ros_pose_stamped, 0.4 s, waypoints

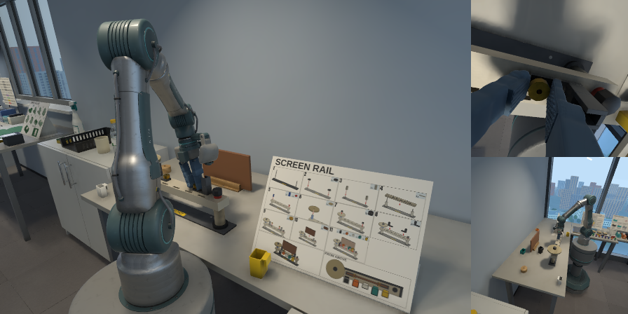R 314 241 138, 4 -20 -98, 24 -95 20, 26. Base. Camera -145 -645 588, 54 77 -34, 80 -59 -7
pose: {position: {x: 0.3137, y: 0.2411, z: 0.1380}, orientation: {x: 0.987, y: 0.123, z: 0.007, w: 0.100}}
gripper: {position: 0.0260}
base: {forward: 0.0000, left: 0.0000, turn_left: 0.000}

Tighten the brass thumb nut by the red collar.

pose: {position: {x: 0.3027, y: 0.2436, z: 0.1376}, orientation: {x: 0.932, y: -0.350, z: -0.036, w: 0.092}}
gripper: {position: 0.0143}
base: {forward: 0.0000, left: -0.0002, turn_left: 0.000}
